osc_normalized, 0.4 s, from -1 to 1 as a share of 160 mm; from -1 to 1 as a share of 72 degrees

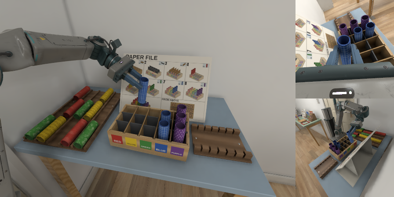R 538 -152 196, -3 -84 -54, -98 15 -17, 29. Camera 95 -320 427, 80 26 -54, 30 -95 -1

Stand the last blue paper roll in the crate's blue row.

[-0.045, -0.490, -0.063, -0.124, 0.111, 0.116, 0.59]
